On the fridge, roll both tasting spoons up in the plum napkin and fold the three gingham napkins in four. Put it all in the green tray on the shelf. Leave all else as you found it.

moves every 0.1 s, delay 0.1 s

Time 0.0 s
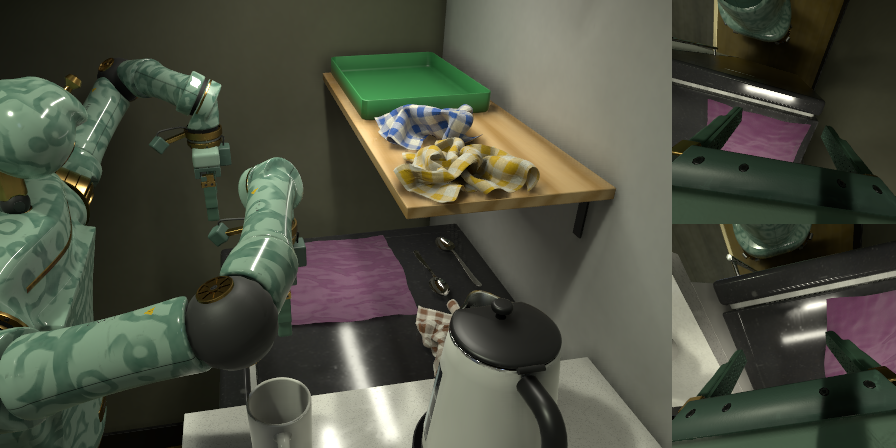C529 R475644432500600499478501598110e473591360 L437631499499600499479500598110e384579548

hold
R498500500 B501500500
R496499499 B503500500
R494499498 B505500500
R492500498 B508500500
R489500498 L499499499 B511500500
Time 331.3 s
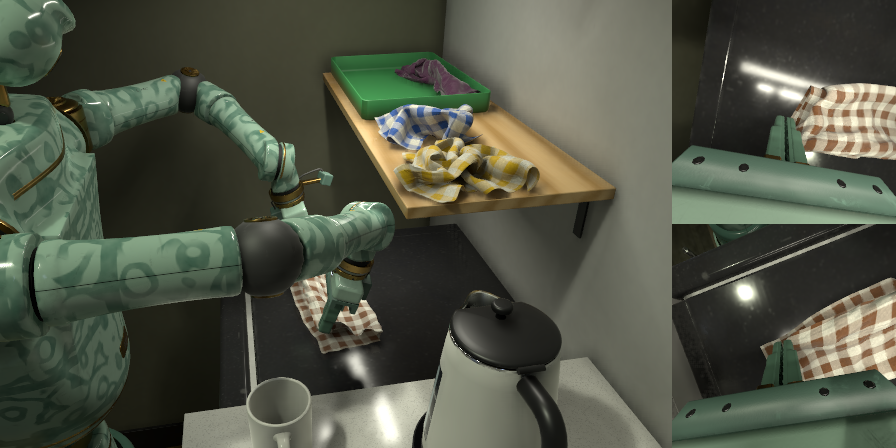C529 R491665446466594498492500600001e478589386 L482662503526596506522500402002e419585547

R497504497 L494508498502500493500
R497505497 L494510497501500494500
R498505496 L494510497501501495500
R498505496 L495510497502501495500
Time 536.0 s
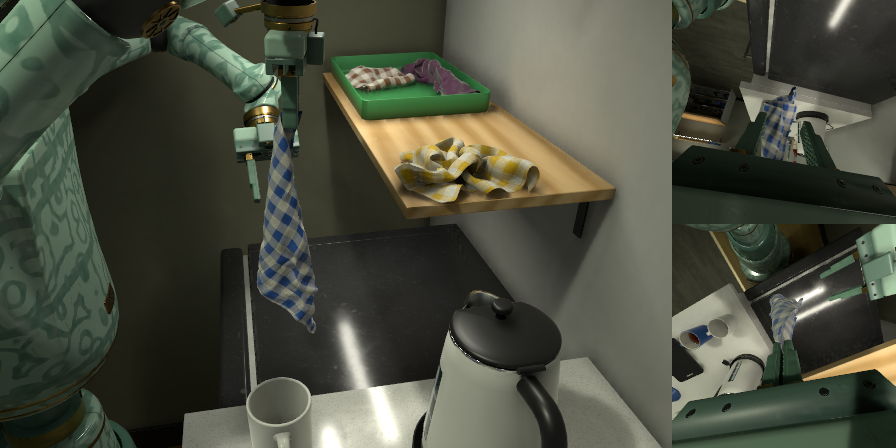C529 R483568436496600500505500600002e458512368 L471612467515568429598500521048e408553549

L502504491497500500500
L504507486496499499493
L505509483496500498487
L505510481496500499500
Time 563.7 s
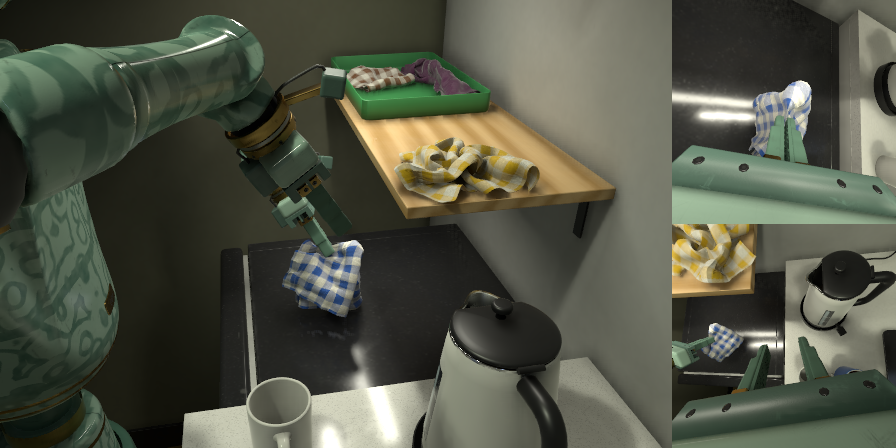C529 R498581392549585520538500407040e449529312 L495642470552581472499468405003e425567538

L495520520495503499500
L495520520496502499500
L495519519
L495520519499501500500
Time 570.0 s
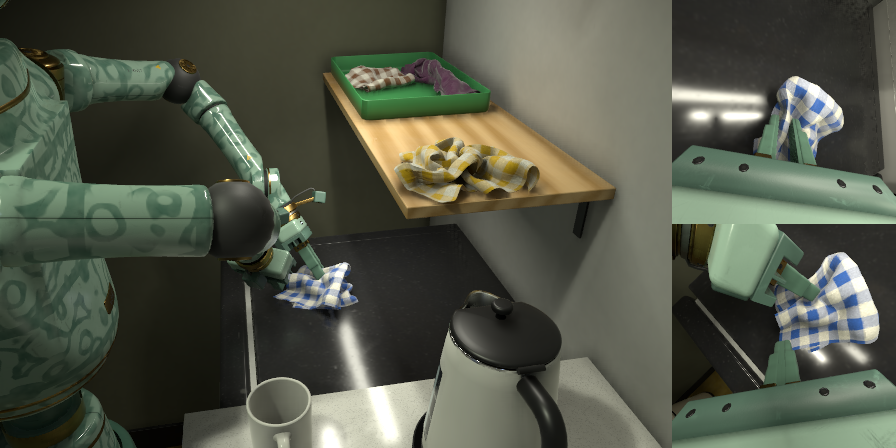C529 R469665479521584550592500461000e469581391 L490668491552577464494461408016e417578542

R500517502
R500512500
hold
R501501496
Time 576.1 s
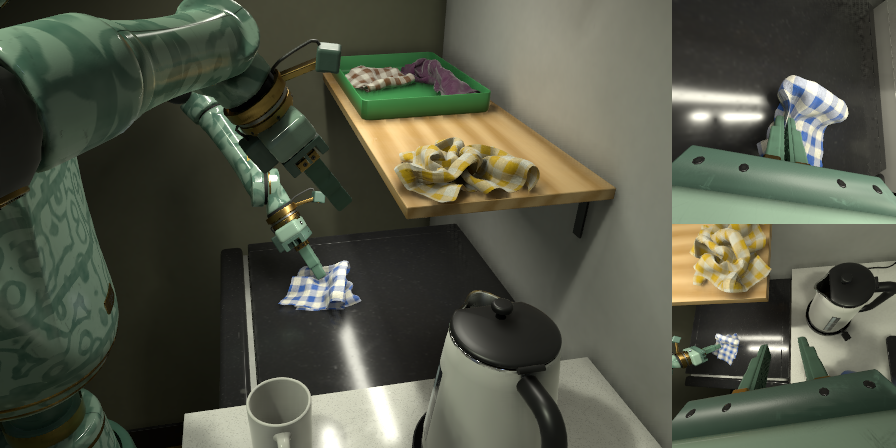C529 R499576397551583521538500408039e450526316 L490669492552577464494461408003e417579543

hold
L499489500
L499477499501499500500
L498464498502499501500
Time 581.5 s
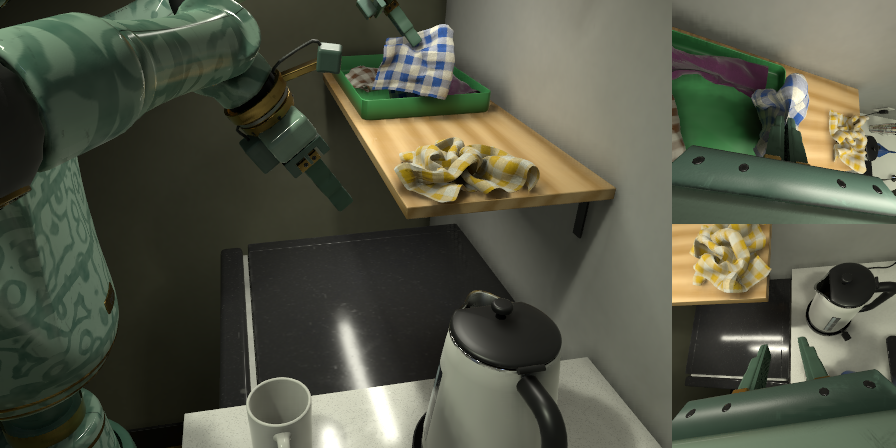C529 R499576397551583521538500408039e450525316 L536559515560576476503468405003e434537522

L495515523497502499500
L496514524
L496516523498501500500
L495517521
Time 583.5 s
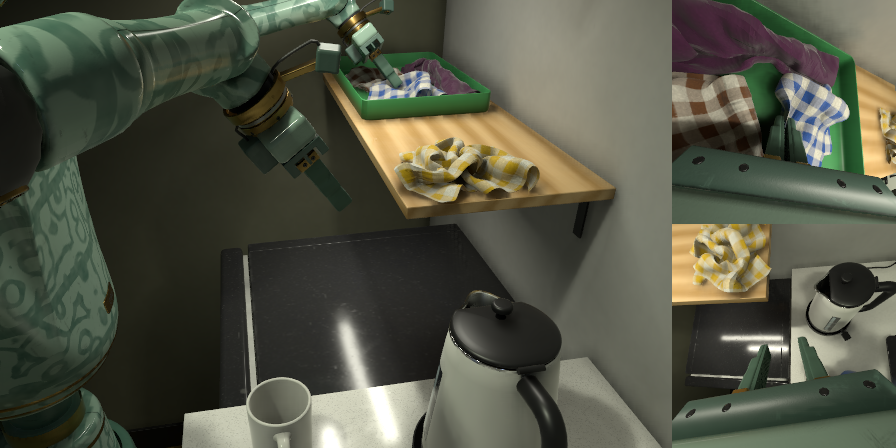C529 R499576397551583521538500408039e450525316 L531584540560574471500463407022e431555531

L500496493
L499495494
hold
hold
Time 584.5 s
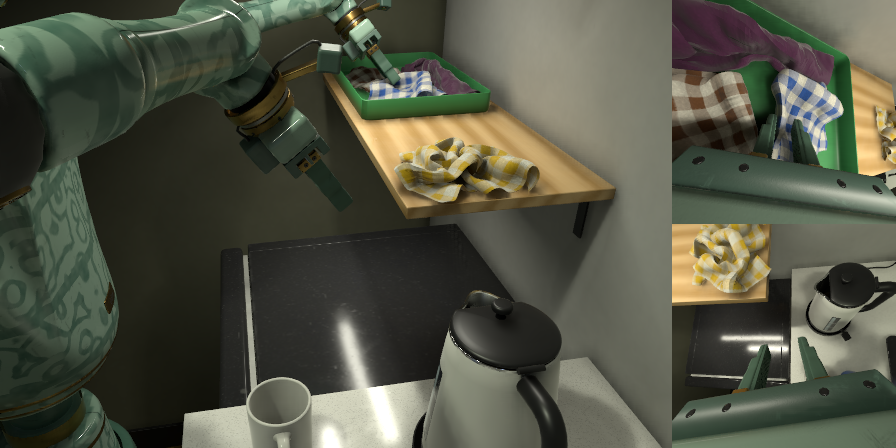C529 R499576397551583521538500408039e450525316 L528579540560574471500463407025e426553536

L485471503505497500500
L490472501509494500500e485483508
L493473500512492500500e486480505
L493473500514490500500
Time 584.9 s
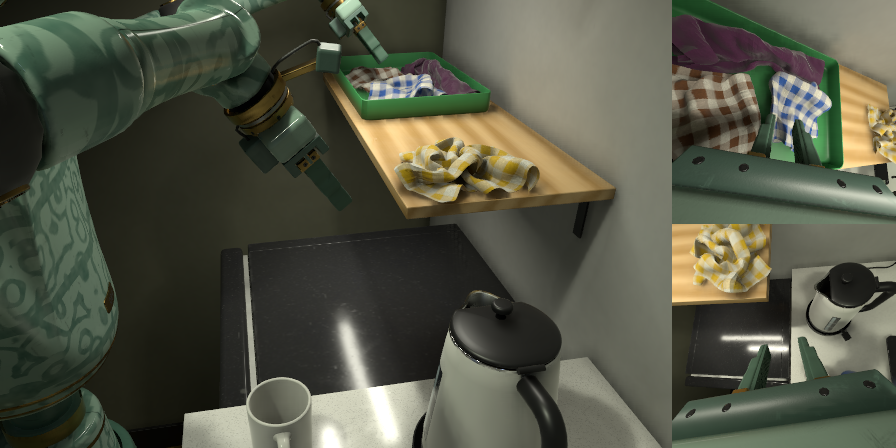C529 R499576397551583521538500408039e450525316 L522567542562576481506472404025e420546540

L491475499514489500500
L490475497514490499500
L490479494512492498500
L490483492510493498500
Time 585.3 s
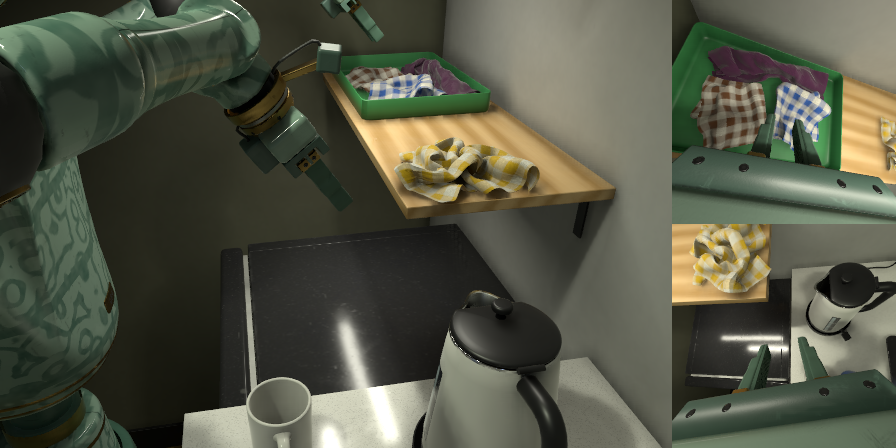C529 R499576397551583521538500408039e450525316 L519557541564577506519491402025e416540541

L492487493507494499500
L494491495505496499500
L497495497
L498499499
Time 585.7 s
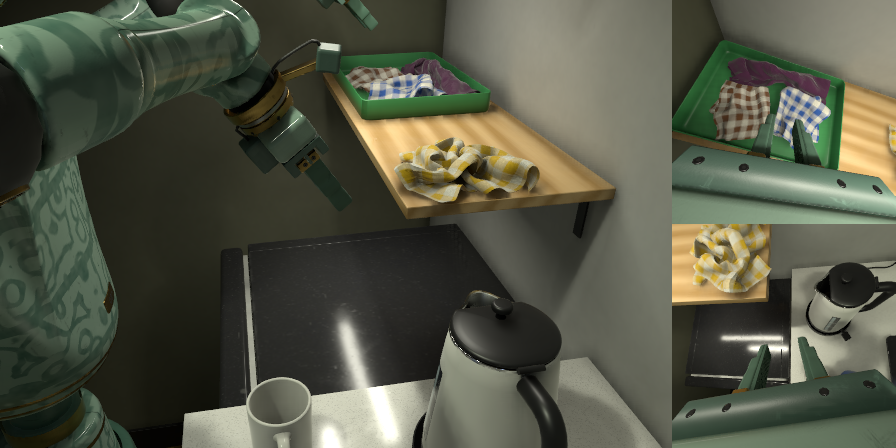C529 R499576397551583521538500408039e450525316 L516552538565574518526500403025e414537541

hold
hold
L500506495499500503497
L500512490499500505492
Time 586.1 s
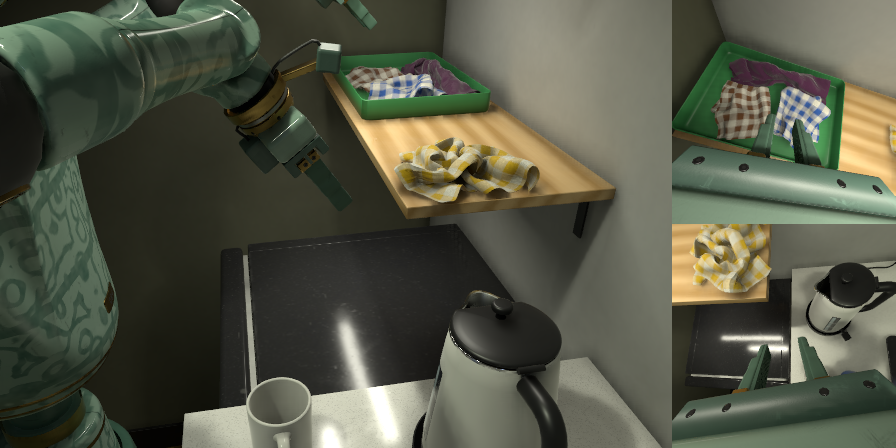C529 R499576397551583521538500408039e450525316 L516553538564575517526500403022e415537541

L501519485498500507500
L501524482498501509493
L501527481497501509500e510500492
L501527481497501509500
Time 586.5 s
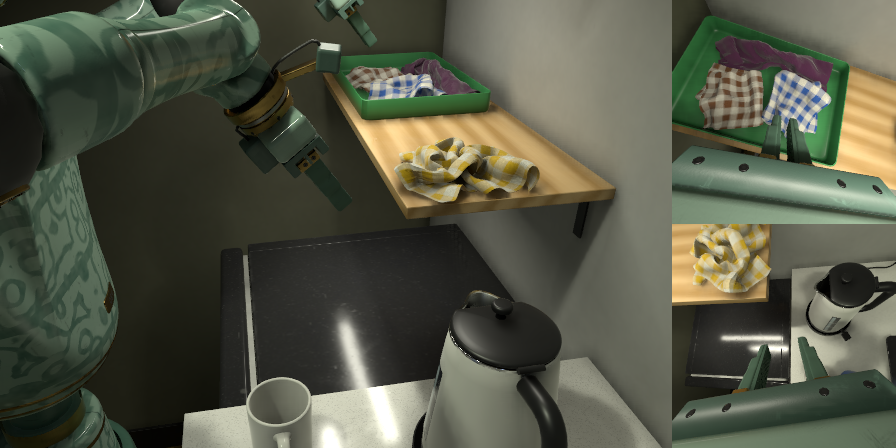C529 R499576397551583521538500408039e450525316 L516563531555582514525500403010e419538538

L501527482497501510500
L501528481497502511490
L501528483498503510500
L501528485498503508500
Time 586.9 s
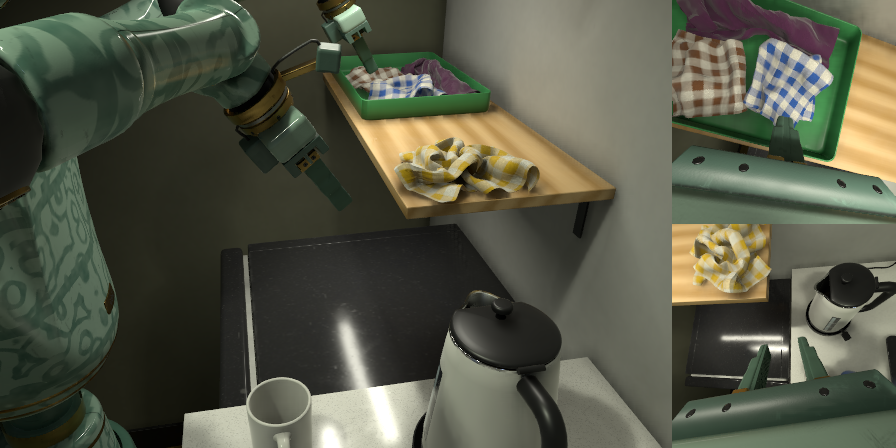C529 R499576397551583521538500408039e450525316 L517574523543590510523500403000e425540533

L501527490499502505500
L500523496
L500518499500500501500
L499512500
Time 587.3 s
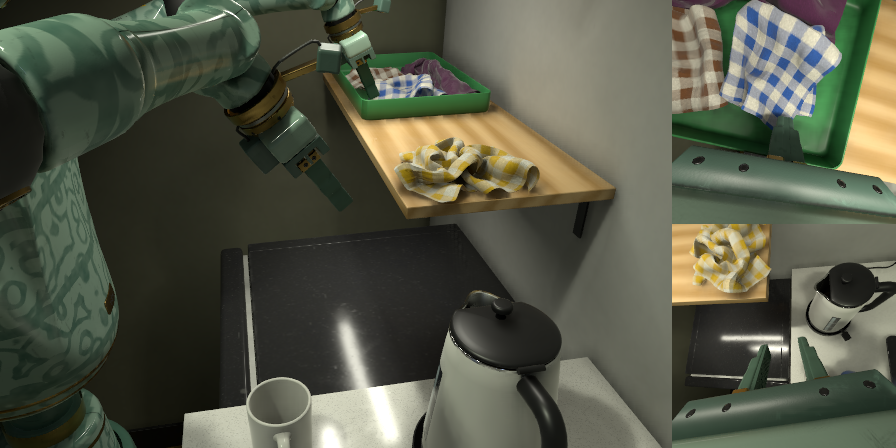C529 R499576397551583521538500408039e450525316 L517585521538592509521500402000e427544533

L499506500
hold
hold
L501501498
L502501496
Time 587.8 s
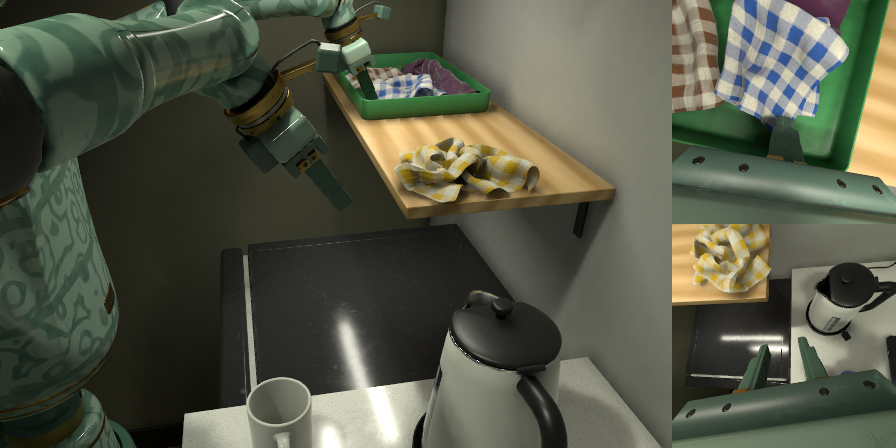C529 R499576397551583521538500408039e450525316 L517586520538592509521500402000e427544533

L504501492
L506501490
L507501489
L507501490
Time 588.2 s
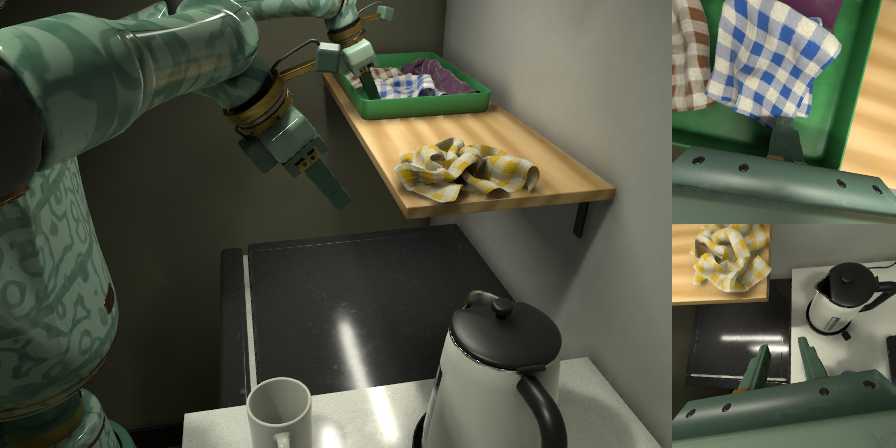C529 R499576397551583521538500408039e450526316 L519586517538592509522500402000e429544531

L507501490
L507501490
L507501491
L506501492e504496493
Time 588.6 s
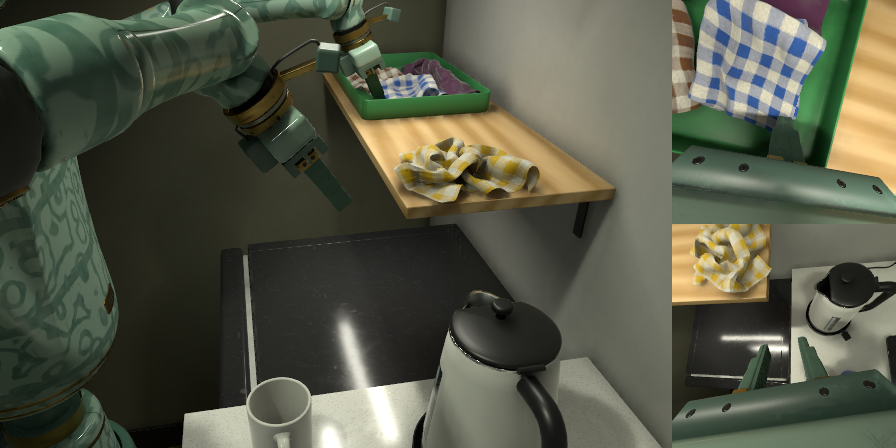C529 R499576397551583521538500408039e450525316 L522586514538592509522500402000e432544527

L505501494e504497494
L504501495
hold
hold
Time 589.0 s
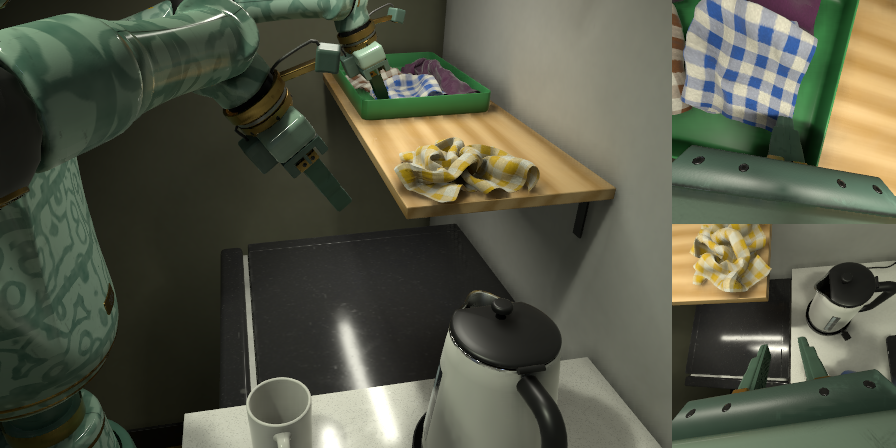C529 R499576397551583521538500408039e450526316 L523586512538592509522501402000e433543526

hold
L500490499500500499500
L499480500500500498500
L497471506500500497500
L493469514500500497500
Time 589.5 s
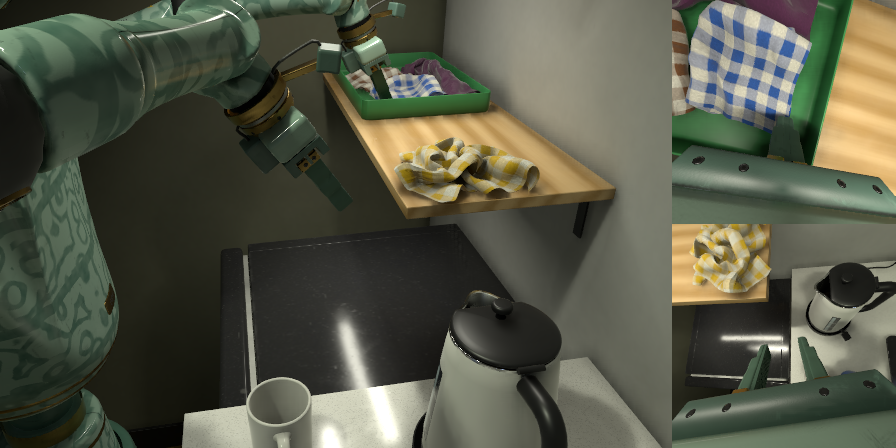C529 R499576397551583521538500408039e450526316 L523581512539591509521500402000e432541526

L490470526501500497500
L487474536501499497500
L486481541500499497500
L486487543500499498500e483497516
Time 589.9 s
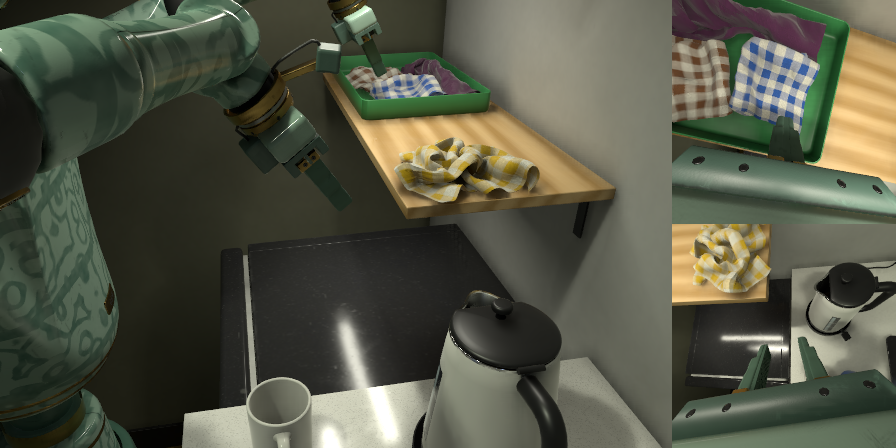C529 R499576397551583521538500408039e450526316 L519569524544589510522500403000e426539532

L486492542
L486494542501498500500
L486498542
L487498542500499500500
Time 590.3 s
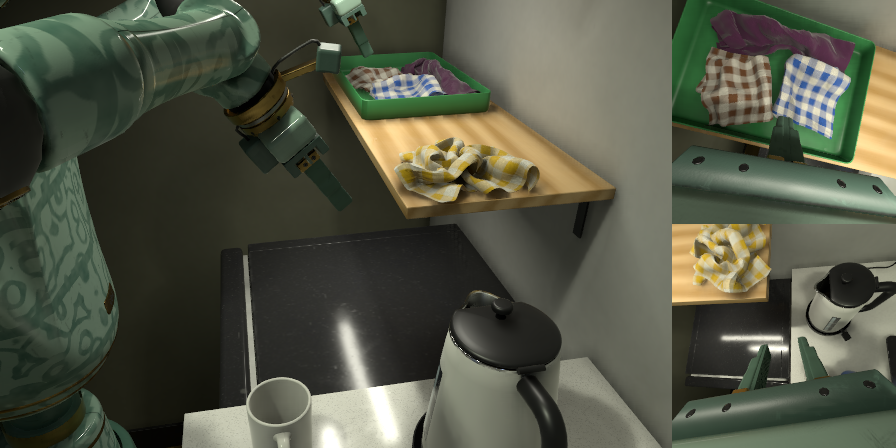C529 R499576397551583521538500408039e450526316 L514566541544589511524500403000e420539537

L487499542
L488500541500499500500
L490505535500499501500
L491509530500500502500
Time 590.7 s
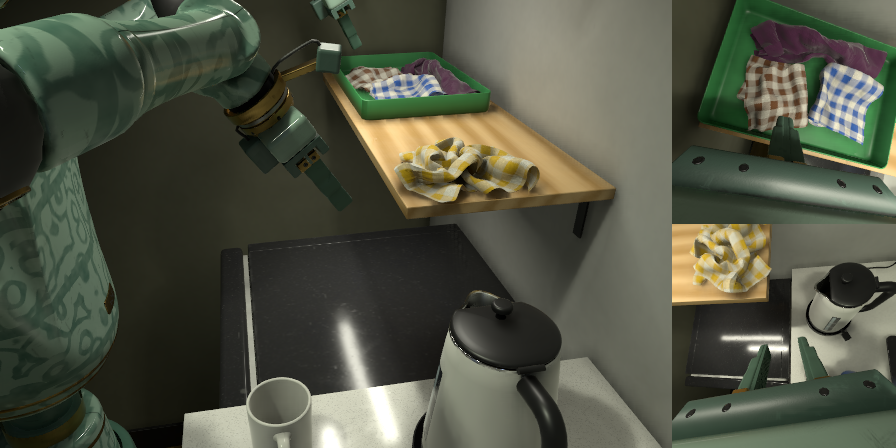C529 R499576397551583521538500408039e450526316 L509566559544589511525499403000e418541540

L494510523500500502500
L496508515500500502500
L497505508
hold
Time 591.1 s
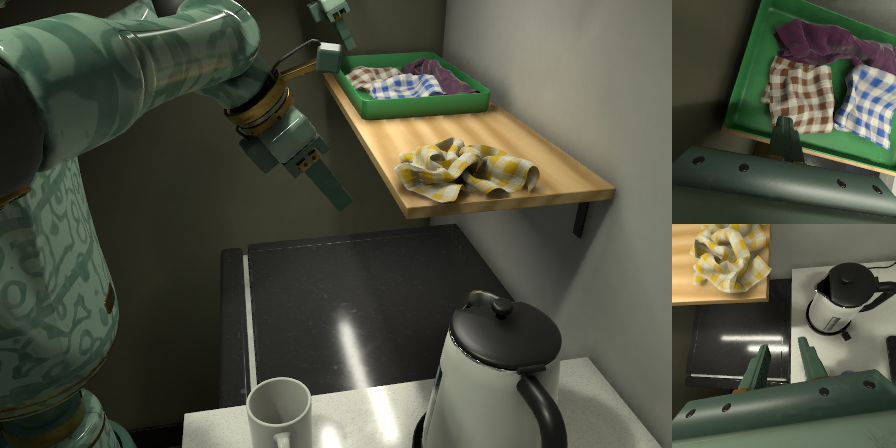C529 R499576397551583521538500408039e450525316 L507570568541591510524500403000e419543539

hold
hold
L500500499501495502500
L501501498502491504500
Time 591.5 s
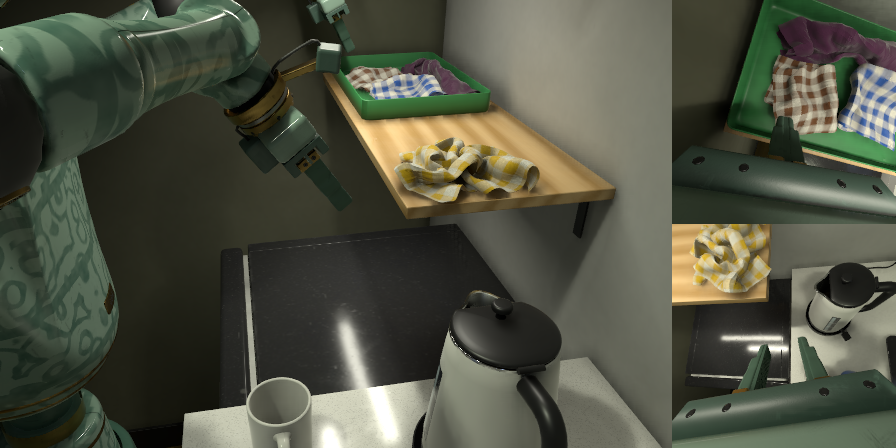C529 R499576397551583521538500408039e450525316 L506571568540591512527501404000e420543539

L502502497503487506500e511493487
L501504497504485506500
L500507497503486506500
L500509498503488506500
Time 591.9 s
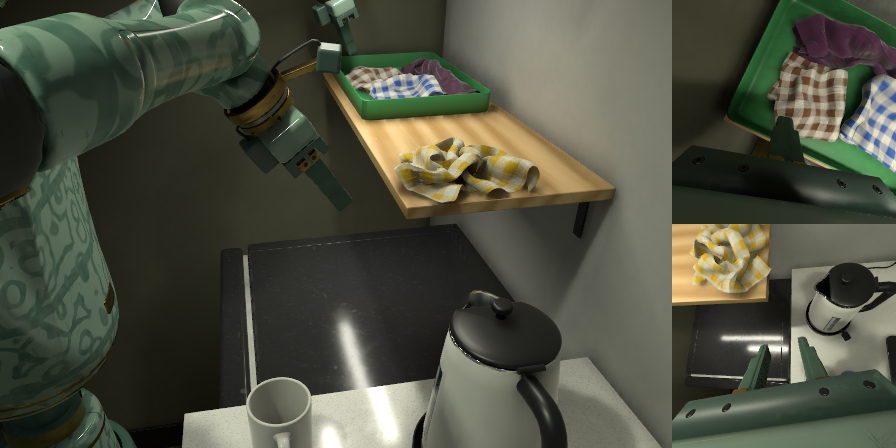C529 R499576397551583521538500408039e450525316 L507573567529593523544508411000e425541534

L500510498502490505500
L500512498502493503500
L499514498501496502500
L499515499
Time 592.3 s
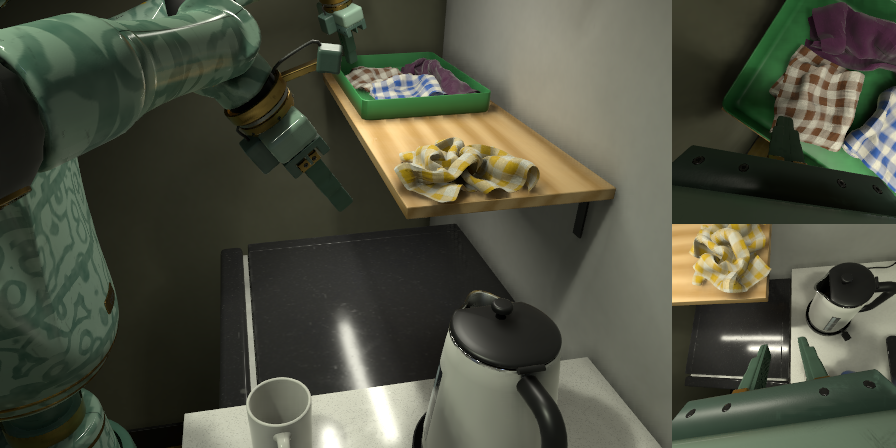C529 R499576397551583521538500408039e450525316 L507578566521594528553513416000e428542531

L499516499
L499517499
L499514499
L498510500
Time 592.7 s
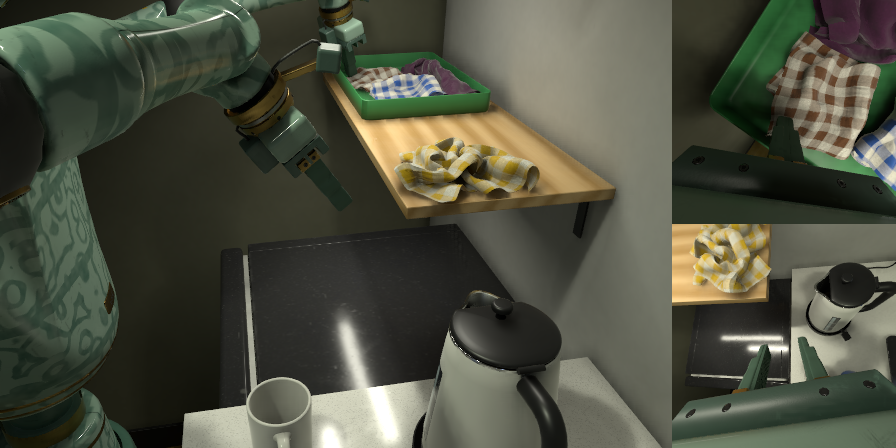C529 R499576397551583521538500408039e450525316 L507584566521594528554513417000e426545534

hold
hold
hold
L500500500
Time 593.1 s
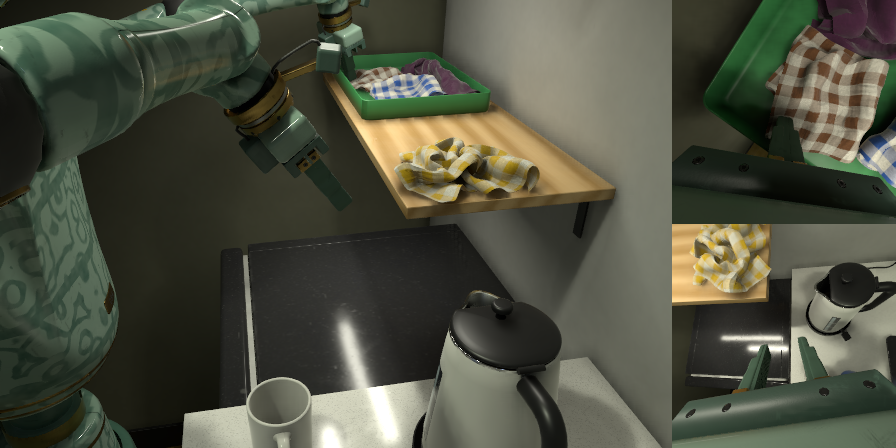C529 R499576397551583521538500408039e450525316 L507586566521594528554513417000e426546535

hold
hold
L500501502
L501501505
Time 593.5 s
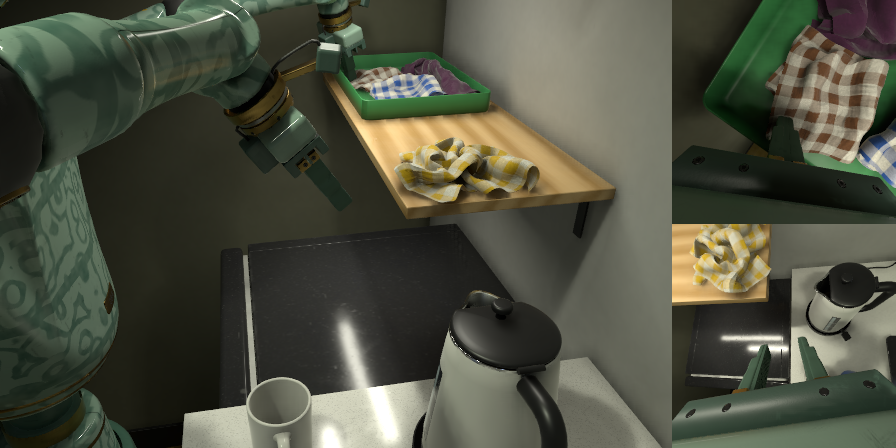C529 R499576397551583521538500408039e450525316 L507586566521594528553513416000e426546535

L502501509
L503501511
L503501513
L503501512
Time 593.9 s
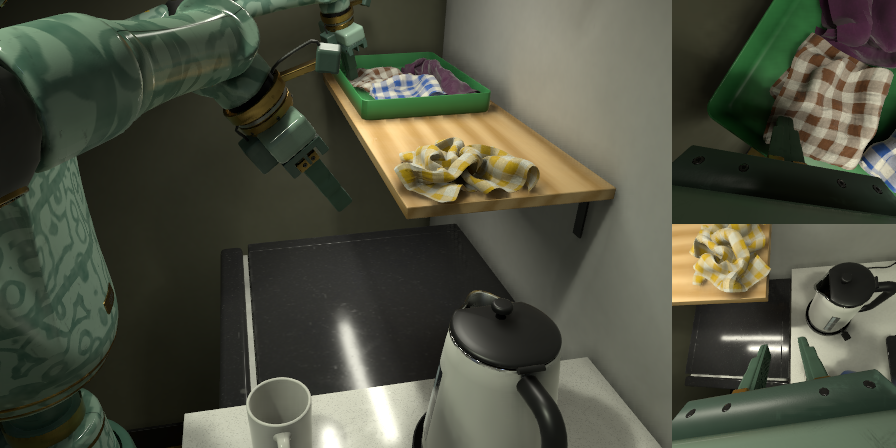C529 R499576397551583521538500408039e450525316 L508586570521594528553513416000e429547531

L503501511
L502501508
L501501507
L501501505
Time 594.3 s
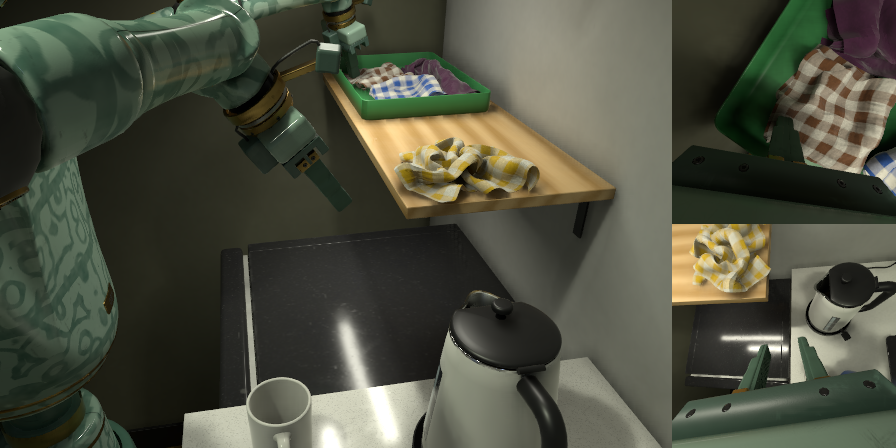C529 R499576397551583521538500408039e450525316 L509586573521594528553513416000e433547527

hold
hold
hold
L500491501
